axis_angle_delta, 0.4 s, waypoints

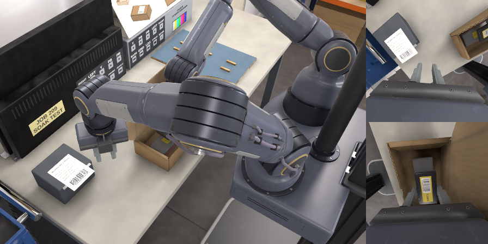R 389 131 70, 13 0 -99, 99 -1 13, 49. L 421 377 161, 10 -4 -99, -62 -78 -3, 26. Base. Camera -20 732 875, 35 -58 -74, -83 -55 3

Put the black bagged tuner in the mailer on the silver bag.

right position: 0.0 -0.1 -2.7; rotation: -0.46 0.89 0.02 0.1; gripper: 6.4
left position: 0.0 0.0 0.0; rotation: 0.49 -0.87 -0.04 0.1
base: 0.0 0.0 0.0
